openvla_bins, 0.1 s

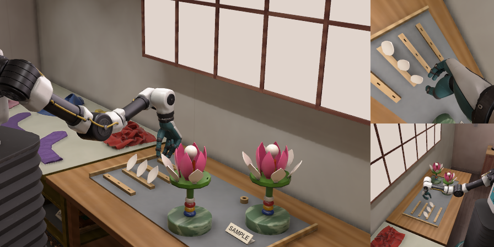R -91 119 2033, -28 95 -15, 53 28 80, 23, tips 15 28 124, 24 66 125, 6 65 125, -10 40 66, -21 39 59. Base. Camera 915, 1 -94 -33

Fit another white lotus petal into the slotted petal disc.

126 132 132 124 135 126 61 128 128 128 128 128 128 128 128 128 128 128 128 128 128 128 128 128 128
